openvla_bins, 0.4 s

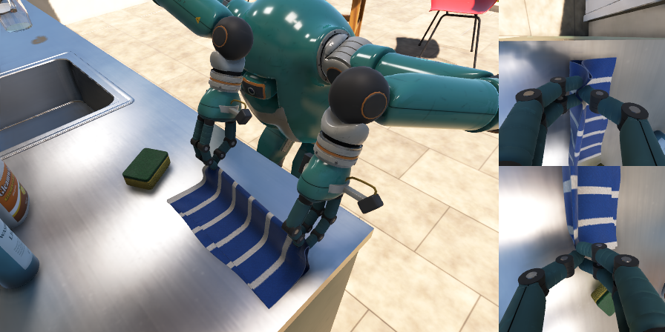R -76 -12 647, -20 90 39, -73 12 -67, 0, tips 0 -6 145, 12 1 146, -12 2 146. L 81 115 503, -23 86 45, -72 16 -67, 0, tips 0 5 141, 12 -7 144, -12 -6 144. Camera 497, -4 -73 -69

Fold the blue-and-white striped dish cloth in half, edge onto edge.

149 136 157 128 126 129 1 128 128 128 128 128 128 128 128 128 147 135 157 124 125 131 0 128 128 128 128 128 128 128 128 128
